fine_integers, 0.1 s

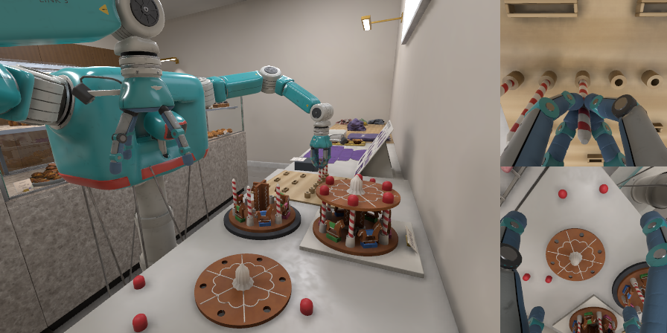R 334 -246 1136, 0 0 -100, 0 100 0, 126, tips 0 -73 123, 72 0 123, 0 72 123, -72 0 123. L 471 458 944, 0 0 -100, 64 -77 0, 7, tips 0 10 123, 10 0 124, 0 -10 124, -10 0 124. Base. Camera 671 -536 1224, -45 85 -27, 89 45 -5
33403,-24595,113632,14,31403,-78,12610,0,-7256,12322,7237,0,12328,0,7237,12328,-7237,0,12328,47145,45847,94363,29523,10657,16,688,0,1037,12340,967,0,12437,0,-991,12402,-1018,0,12396,0,0,0

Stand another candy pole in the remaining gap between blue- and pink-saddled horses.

33397,-24595,113636,15,31405,-79,12610,0,-7253,12323,7235,0,12329,0,7235,12329,-7235,0,12329,47137,45839,94351,29524,10655,10,0,0,-427,11489,-990,0,11083,0,1065,11052,841,0,11139,21,1,0
